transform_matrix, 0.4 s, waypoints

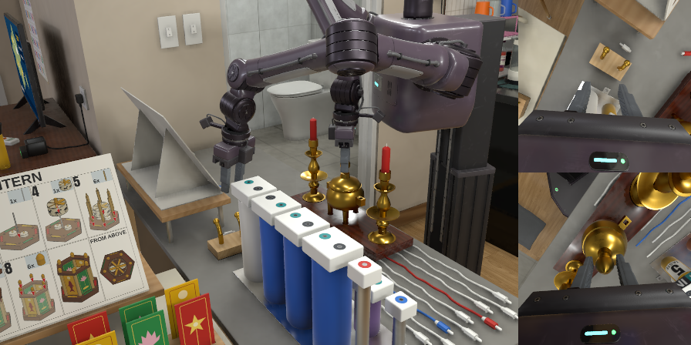R 244 12 193, 0 0 -100, 40 92 0, 37. L 567 86 211, 12 -12 -98, -71 -71 0, 44. Base. Camera 665 1242 733, -13 -91 -39, -98 17 -5
right matrix: -0.918 0.396 0.001 0.244 0.396 0.918 0.001 0.012 -0.001 0.001 -1.000 0.193; gripper: 0.037
left matrix: 0.697 -0.706 0.125 0.567 -0.696 -0.708 -0.123 0.086 0.175 -0.001 -0.985 0.211; gripper: 0.044
base: 0.000 0.000 0.000

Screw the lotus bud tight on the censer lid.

right matrix: -0.918 0.397 0.001 0.244 0.397 0.918 0.001 0.013 -0.001 0.001 -1.000 0.193; gripper: 0.001
left matrix: 0.697 -0.706 0.124 0.567 -0.696 -0.708 -0.122 0.086 0.174 -0.002 -0.985 0.211
